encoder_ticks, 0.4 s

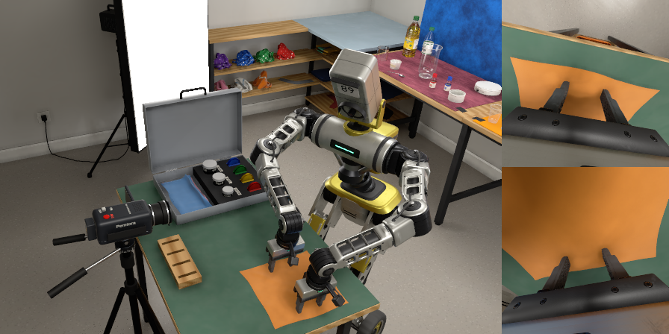R joints 93 -7 -112 57 -76 84 -5, 477 34 15, -7 -16 -98, 92 -40 0, 60. L joints 94 31 -112 64 -67 73 94, 549 200 15, -7 -16 -98, 92 -40 0, 59. Torso joints 314. Base. Camera 1419 708 1130, -64 -55 -54, -67 74 3
3110,1966,776,2698,1188,2999,1992,60,3114,2397,775,2772,1280,2874,3118,59,314,0,0,2048

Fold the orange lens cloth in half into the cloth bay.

3107,1965,774,2696,1186,2997,1991,52,3112,2396,774,2771,1280,2873,3118,54,313,0,0,2048
